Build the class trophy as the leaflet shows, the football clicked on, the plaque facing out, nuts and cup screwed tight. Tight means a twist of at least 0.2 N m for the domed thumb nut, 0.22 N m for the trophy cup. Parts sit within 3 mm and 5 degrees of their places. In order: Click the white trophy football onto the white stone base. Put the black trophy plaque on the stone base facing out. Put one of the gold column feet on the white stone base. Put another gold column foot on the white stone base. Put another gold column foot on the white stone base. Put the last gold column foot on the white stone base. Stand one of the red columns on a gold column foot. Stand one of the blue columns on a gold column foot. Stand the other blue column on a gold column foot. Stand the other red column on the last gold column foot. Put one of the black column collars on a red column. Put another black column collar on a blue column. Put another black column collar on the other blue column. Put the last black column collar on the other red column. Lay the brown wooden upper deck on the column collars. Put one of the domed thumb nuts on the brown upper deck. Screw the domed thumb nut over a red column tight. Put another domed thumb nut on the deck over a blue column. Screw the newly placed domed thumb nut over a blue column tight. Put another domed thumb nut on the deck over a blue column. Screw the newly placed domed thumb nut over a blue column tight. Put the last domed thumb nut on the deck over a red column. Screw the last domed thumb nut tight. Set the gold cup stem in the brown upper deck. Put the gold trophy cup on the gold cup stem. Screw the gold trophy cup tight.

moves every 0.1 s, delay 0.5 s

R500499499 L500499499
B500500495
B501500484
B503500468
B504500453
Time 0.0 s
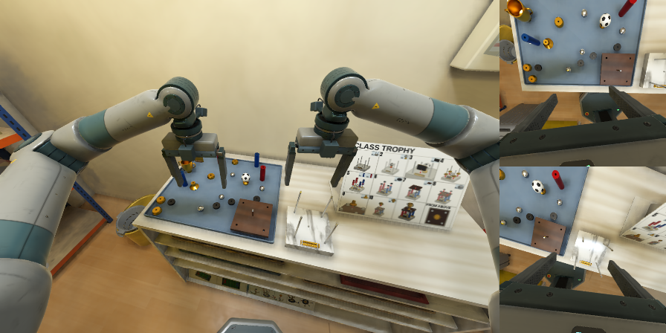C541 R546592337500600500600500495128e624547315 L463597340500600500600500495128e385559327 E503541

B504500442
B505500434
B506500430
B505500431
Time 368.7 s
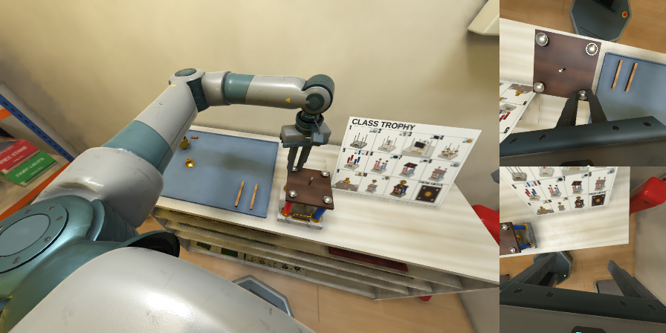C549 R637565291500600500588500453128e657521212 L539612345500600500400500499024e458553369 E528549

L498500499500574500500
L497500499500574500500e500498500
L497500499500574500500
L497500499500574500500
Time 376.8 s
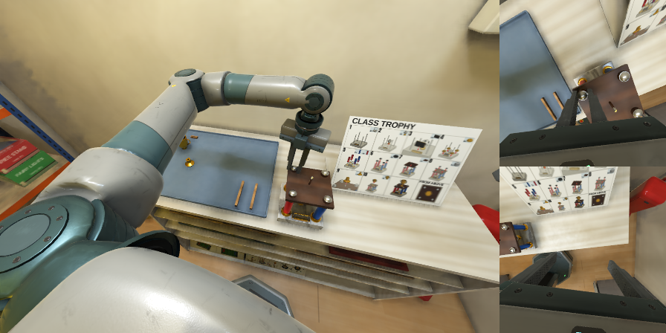C549 R637565291500600500588500453128e657521212 L539612345500600500584500446024e457553369 E528549

hold
hold
hold
L499499500500510500500
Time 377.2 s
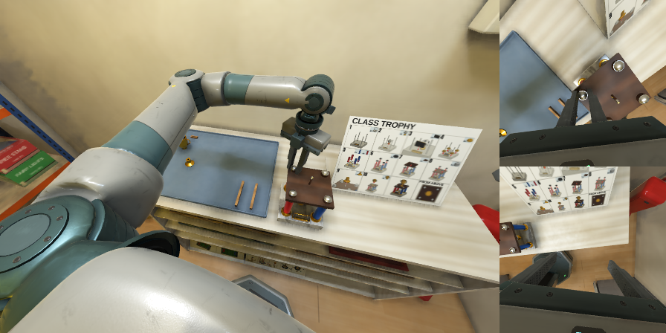C549 R637565291500600500588500453128e657521212 L539612345500600500571500429024e457553369 E528549

L499499500500520500500
L498499500500529500500
L498499499500532500500
L498499499500533500500
L498499500500533500500
L499499500500533500500e501498500
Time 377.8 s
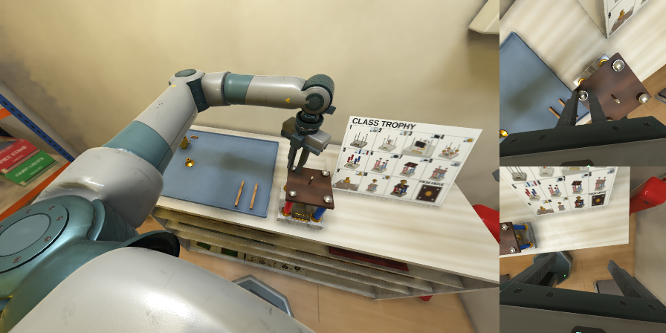C549 R637565291500600500588500453128e657521212 L539612345500600500569500427024e458553369 E528549

L499499500501532500500
L498499500501523500500
hold
L498499500500506500500
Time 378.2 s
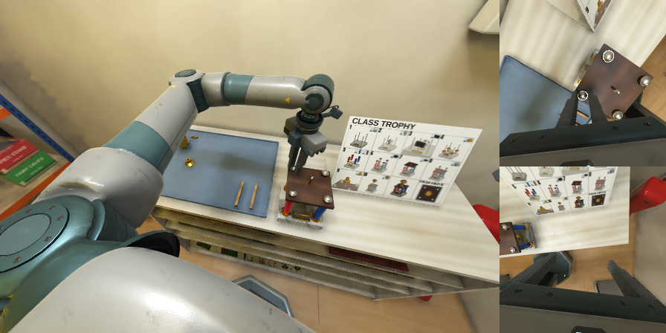C549 R637565291500600500588500453128e657521212 L539612345500600500538500408024e458554369 E528549

hold
hold
hold
hold
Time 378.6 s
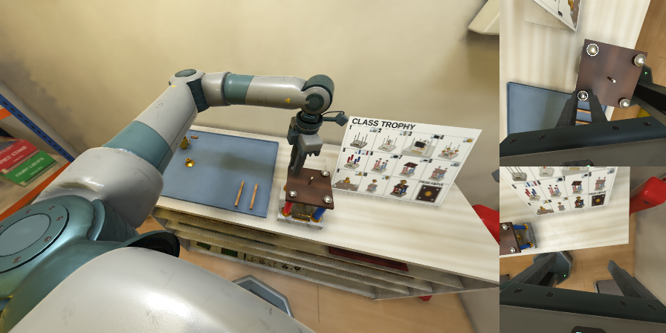C549 R637565291500600500588500453128e657521212 L539612345500600500510500401024e458553369 E528549

L499499499500500500514
L499499499500500500511
hold
hold
hold
